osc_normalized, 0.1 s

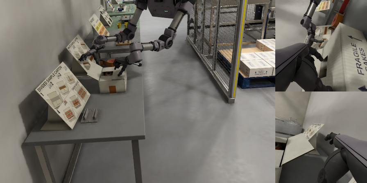R 625 -277 131, 38 48 -79, 85 14 50, 96, tips 15 -38 107, 29 132 104, 5 133 105, -19 133 102, -45 123 84. L 608 14 131, 46 -42 -78, 31 90 -30, 47, tips 15 -4 123, 24 -88 125, 5 -44 74, -11 -40 66, -27 -37 59. Base. Camera 1638 1346 814, -60 -66 -46, -71 70 -7

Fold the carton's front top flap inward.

[-0.012, 0.008, -0.107, 0.000, 0.000, 0.000, -1.00, 0.000, 0.000, 0.000, 0.000, 0.000, 0.000, 0.000, 0.000, 0.000, 0.000, 0.000, 0.000, 0.000, 0.000, 0.000, 0.000, 0.000, 0.000, 0.000, 0.000, 0.000, 0.02, 0.000, -0.009, 0.005, 0.000, 0.000, 0.000, 0.000, 0.000, 0.000, 0.000, 0.000, 0.000, 0.000, 0.000, 0.000, 0.000, 0.000, 0.000]
